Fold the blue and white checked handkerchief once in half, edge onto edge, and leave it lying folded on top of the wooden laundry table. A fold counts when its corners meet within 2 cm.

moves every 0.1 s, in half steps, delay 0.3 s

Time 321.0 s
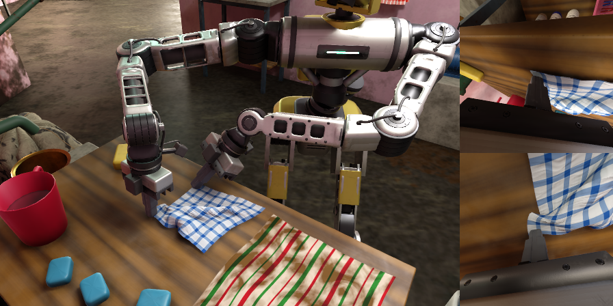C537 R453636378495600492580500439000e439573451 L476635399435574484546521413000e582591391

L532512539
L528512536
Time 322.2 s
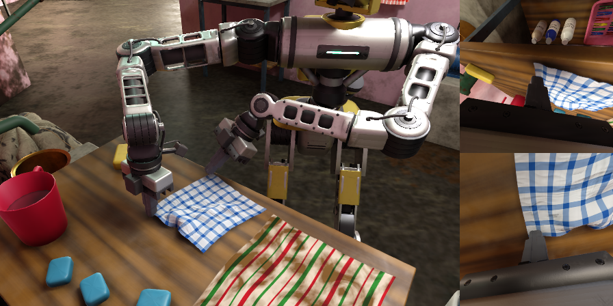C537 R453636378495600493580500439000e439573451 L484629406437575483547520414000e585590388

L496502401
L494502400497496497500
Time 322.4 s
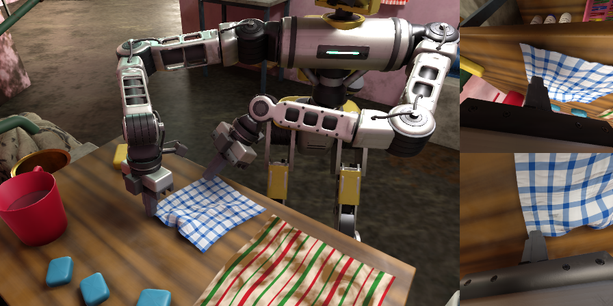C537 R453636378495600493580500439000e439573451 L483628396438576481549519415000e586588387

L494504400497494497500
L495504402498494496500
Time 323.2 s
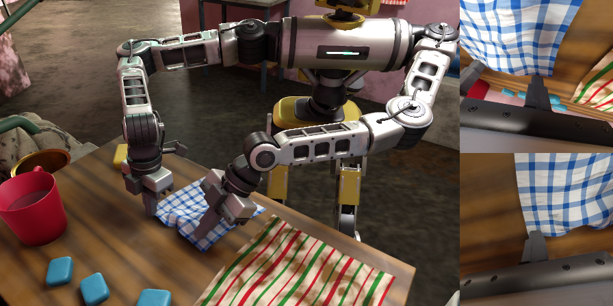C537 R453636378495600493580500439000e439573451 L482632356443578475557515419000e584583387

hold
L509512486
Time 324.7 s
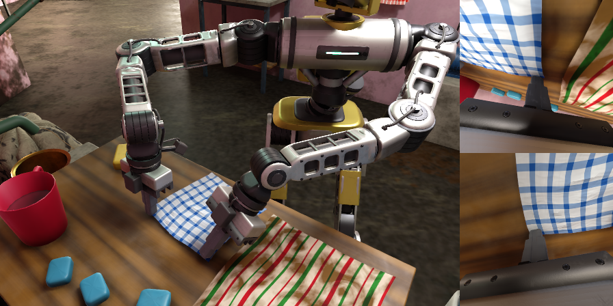C537 R454633378495600493579500439000e439573451 L486633349443578474557515419000e585584387

R532490474495504506520 L527494590499488486519
R532496474495504506500 L528500593500488484500
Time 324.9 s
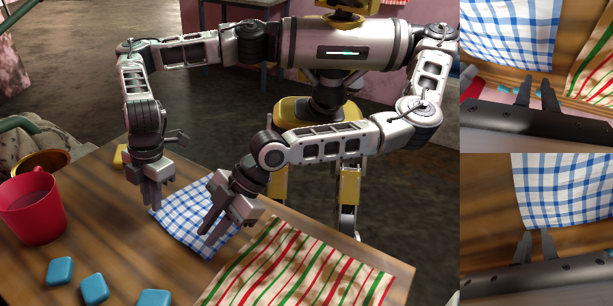C537 R456628376494599491579499439032e439572450 L487627355445579474558514420032e587582385

R534500474492504506521 L526502591500488484522
R530502476492504506500 L524502590500488484500
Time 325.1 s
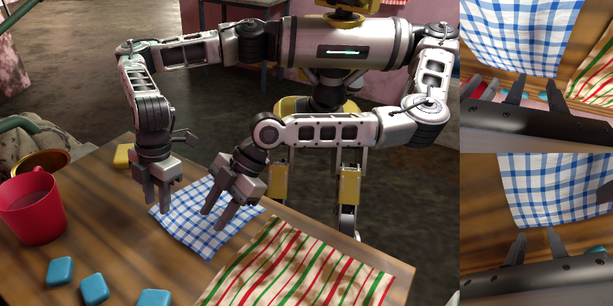C537 R461626372491599489578500437057e440573446 L490625367452583470563509423057e589579384

R528504479493504505500e506498477 L524504582500488484500
R524514481e507504479 L516514560500492490500
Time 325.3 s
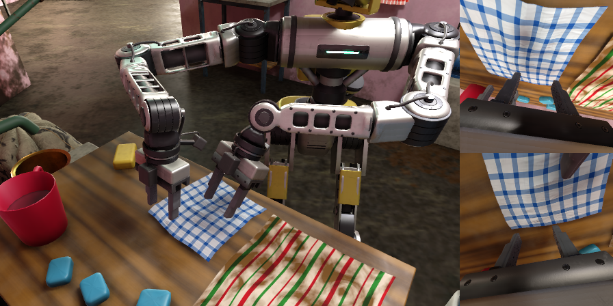C537 R463626370489599487577500436071e440573444 L492625375457585469566506425071e588579384

R518520484499500502500e507510482 L509524536
R509518492e505504488 L504518514
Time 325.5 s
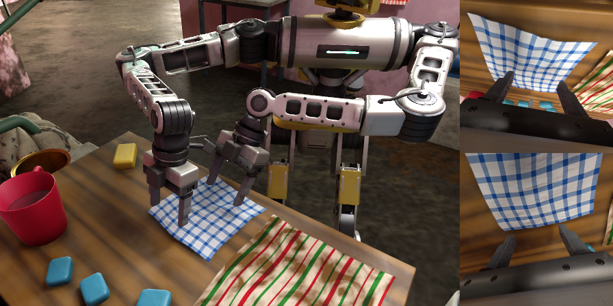C537 R467626367486598484576500435078e441574441 L495625384463587466570502429079e586577385

Re501498496
R500500500 L500502500
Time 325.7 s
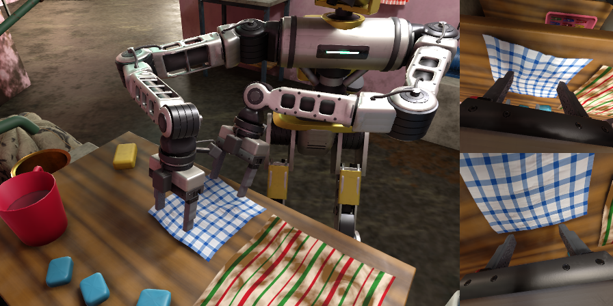C537 R469628365486598483575500434078e442574438 L496627390466588465572500430079e584577386

hold
L500500500
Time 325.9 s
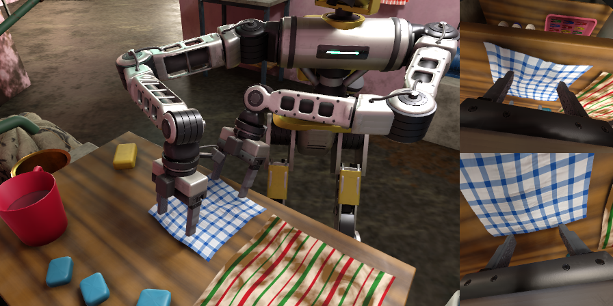C537 R470629365485597483576500435078e443575437 L497629391466588466572500430079e583578386

R500500500
R500510500 L500508500
R500526500 L500524500
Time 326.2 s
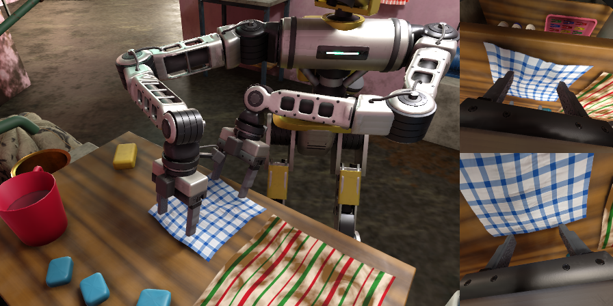C537 R470629365485597483576500435078e443575437 L497629391466588466572500430079e583579386

R502534501 L500532500498498499500
R502530501498498499500 L498528499
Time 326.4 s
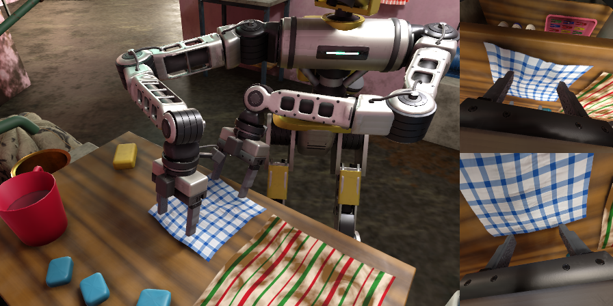C537 R470629365485597483576500435078e443575437 L497629391466588466572500430079e583578386

R500522500 L500520500
R500516500 L500514500
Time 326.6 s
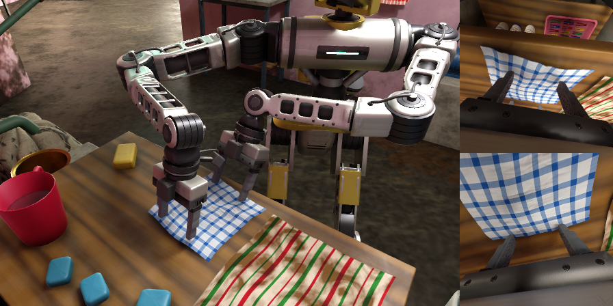C537 R470633365485597483576500434078e443575437 L497632391467588466572500430079e583580387

R500510500500500500481 L502510501500500500481
R498512499 L502510501500500500500
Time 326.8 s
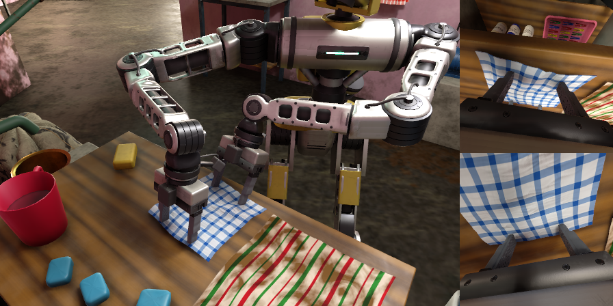C537 R470636365486597482576499435078e443577437 L497635391467588465572499431079e583581387

R497512497500500500490 L503510503501502498490
R497512497500500500490 L504510501501500498490
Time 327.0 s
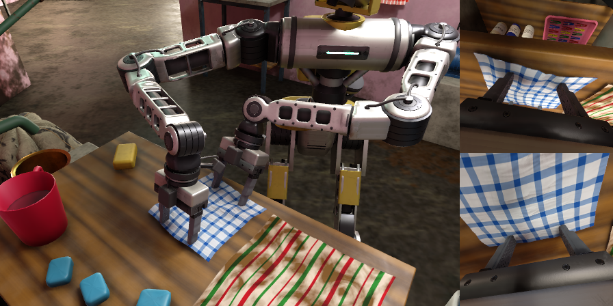C537 R470636365485597482576500435074e443577437 L497635391467587465572500431079e583581387

R495512496501500498490 L503510503501500498490
R495512496501500498490 L503510503501500498490
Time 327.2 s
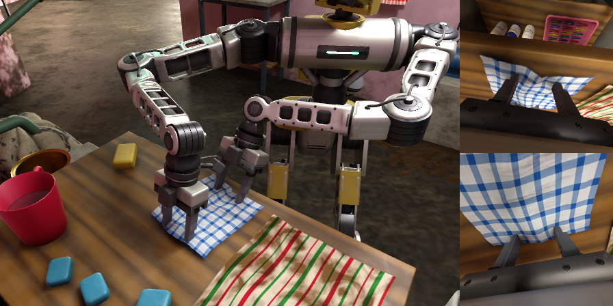C537 R470636365485597482576500435051e443577437 L497635391466587464572500431065e583581387

R495512496500500500490 L504510501501500498490
R494512495500500500490 L506510502503500497490
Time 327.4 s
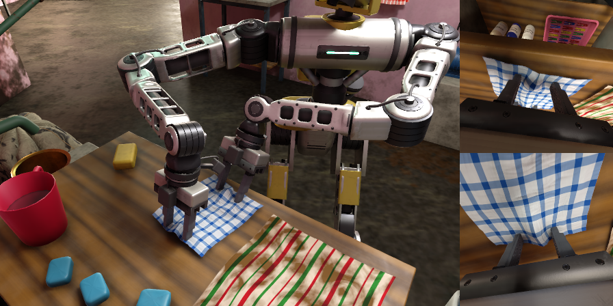C537 R470636365485597482576500435041e443577437 L497635391466587464572500431052e583581387

R494512495500500500490 L505510504503500497490
R494512495499500502490 L503510503503500497490
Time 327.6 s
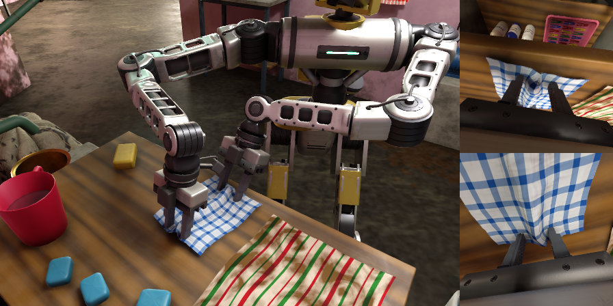C537 R470636364486597483576500435031e443577437 L497635392466587464572500431043e584582387

R495512496499500502490 L502510501503502497490
R495512496500500500490 L502510501503502497490
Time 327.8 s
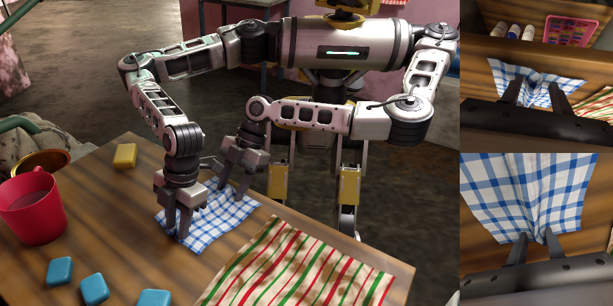C537 R470636364486597483576500435022e443577437 L497635392466587464572500431036e584582387

R497512497500500500494 L503510500501500498490
R497512497500500500494 L502510501501500498490
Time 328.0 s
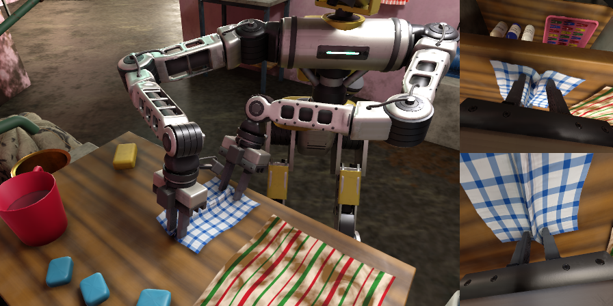C537 R469636364485597482576500435013e443577437 L497635392466587464572500431029e584582387

L503510500501500498490
L503510500503500497490e500510503
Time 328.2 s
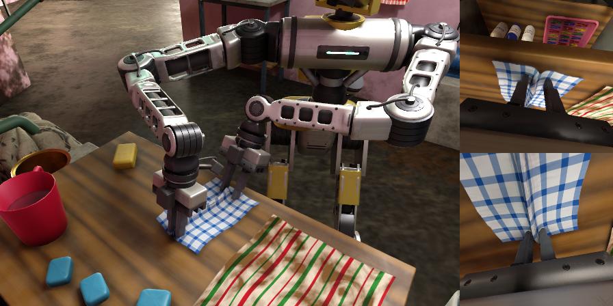C537 R469636364486597482576500435005e443577437 L497635392466587465572500431019e584581387

L503510500503500497495
hold
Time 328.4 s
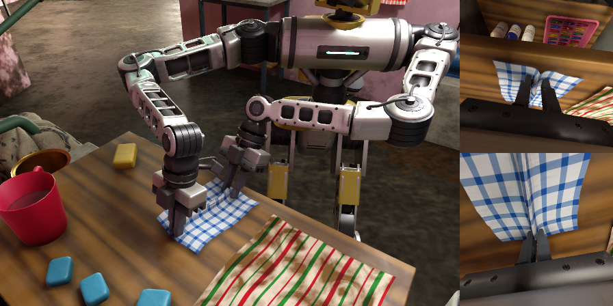C537 R469636364486597482576499435005e443577437 L497635392466587464572500431009e584582387

hold
L501510498500500497518
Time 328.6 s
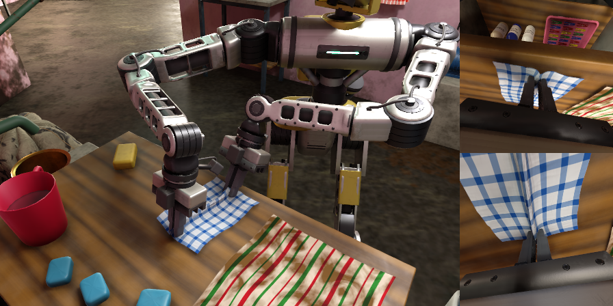C537 R469636364486597482576499435005e443577437 L498635392466587465572500431003e584582387

L500510497500500497539
L498510496
L498510496503500497523
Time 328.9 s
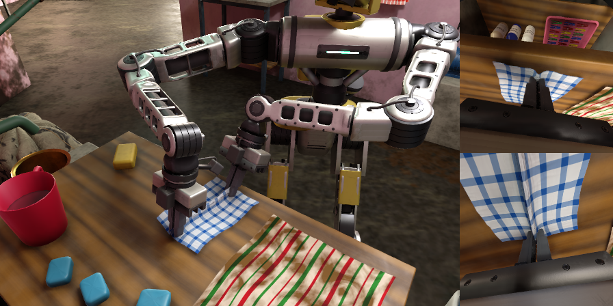C537 R469636364486597482576499435005e443577437 L498635392466587465572500431003e584582387

hold
L497510497501500498521
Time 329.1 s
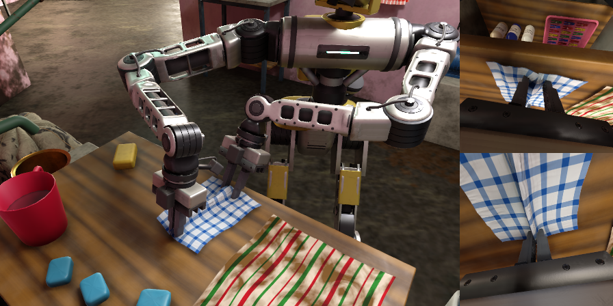C537 R469636364486597482576499435005e443577437 L497635392466587464572500430040e584582387

hold
L496510499
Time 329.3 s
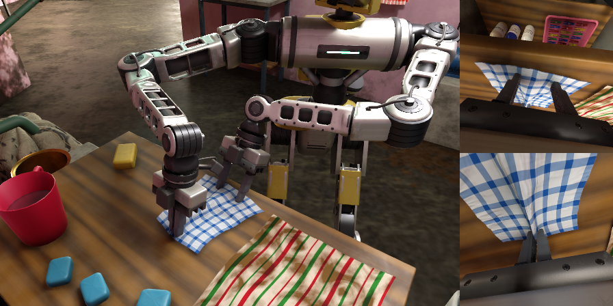C537 R469636364486597482576500435005e443577437 L497635392466587464572499431063e584582387

hold
L497508497501500498497
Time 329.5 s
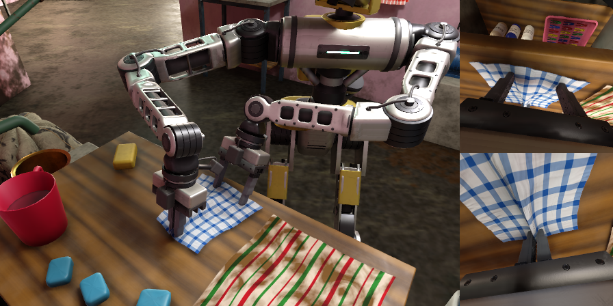C537 R469636364486597482576500435005e443577437 L497635391466587465572500431083e584582387

L498498499
L498486499
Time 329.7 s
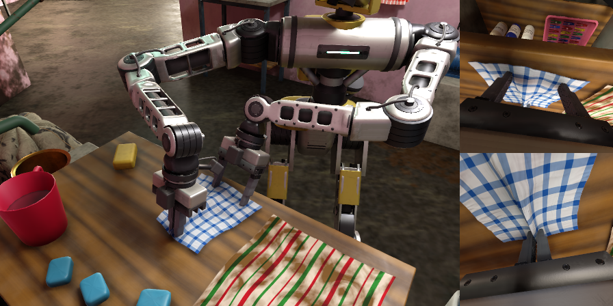C537 R469636364486597482576500435005e443577437 L497635391466587465572500431083e583582387

L498472499
L498468499
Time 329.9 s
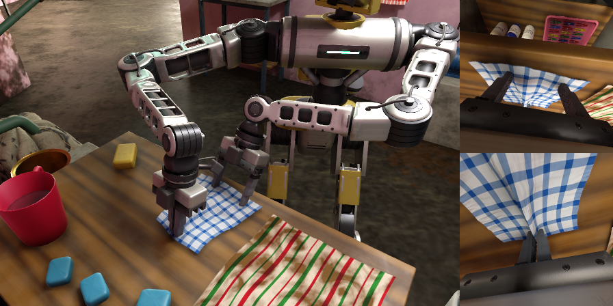C537 R469636364486597482576500435005e443577437 L497635391466587465572500431082e583582387

R497512500500500500495 L498480499
L498492499
